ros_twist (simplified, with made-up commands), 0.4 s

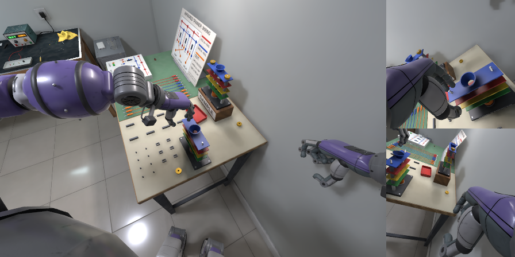R 327 -248 202, -7 16 -98, 91 42 0, 30, tips 16 16 107, 16 78 108, 6 44 74, -10 40 66. L 395 150 197, 8 2 -100, -73 68 -5, 40, tips 15 -19 124, 24 -74 126, 6 -74 125, -10 -41 66. Base. Camera 93 19 606, 56 16 -82, 27 -96 0

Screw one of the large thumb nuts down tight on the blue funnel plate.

right_twist: {linear: {x: 0.000, y: 0.000, z: 0.000}, angular: {x: 0.00, y: 0.00, z: 0.00}}
right_gripper: {position: 0.030}
right_thumb: {thumb_x: 0.000, thumb_y: 0.000, thumb_z: 0.000}
right_index: {index_x: 0.000, index_y: 0.000, index_z: 0.000}
right_middle: {middle_x: 0.000, middle_y: 0.000, middle_z: 0.000}
right_ring: {ring_x: 0.000, ring_y: 0.000, ring_z: 0.000}
left_twist: {linear: {x: -0.073, y: 0.143, z: -0.142}, angular: {x: -0.02, y: 0.06, z: 0.36}}
left_gripper: {position: 0.031}
left_thumb: {thumb_x: 0.002, thumb_y: -0.012, thumb_z: -0.003}
left_index: {index_x: -0.001, index_y: 0.009, index_z: -0.003}
left_middle: {middle_x: 0.000, middle_y: 0.008, middle_z: -0.003}
left_ring: {ring_x: 0.000, ring_y: 0.000, ring_z: -0.003}
cmd_vel: {linear: {x: 0.000, y: 0.000}, angular: {z: 0.000}}
